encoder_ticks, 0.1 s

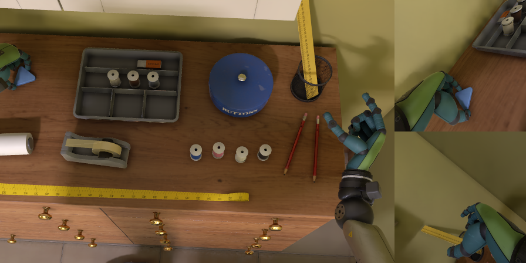R joints 82 47 -117 83 -67 -40 -110, 715 -197 183, 50 86 5, 86 -50 3, 55, tips 15 -1 125, 15 95 126, 6 44 74, -10 40 66, -21 39 60. L joints 54 94 -87 103 61 -23 36, 434 539 14, 2 -1 -100, -99 -10 -2, 32, tips 15 -12 124, 15 -75 125, 6 -44 69, -10 -40 61, -21 -39 55. Camera 215 -137 1035, 31 19 -93, 55 -84 1
2979,2578,717,2991,1282,1595,794,55,15,-1,125,15,95,126,6,44,74,-10,40,66,-21,39,60,2665,3117,1063,3215,2740,1788,2452,32,15,-12,124,15,-75,125,6,-44,69,-10,-40,61,-21,-39,55

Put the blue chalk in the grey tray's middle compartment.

2979,2577,717,2991,1282,1596,794,54,15,-1,124,16,94,126,6,44,74,-10,40,65,-21,39,59,2664,3115,1060,3212,2731,1794,2459,17,15,-20,123,16,-71,124,6,-44,67,-10,-40,59,-21,-40,54
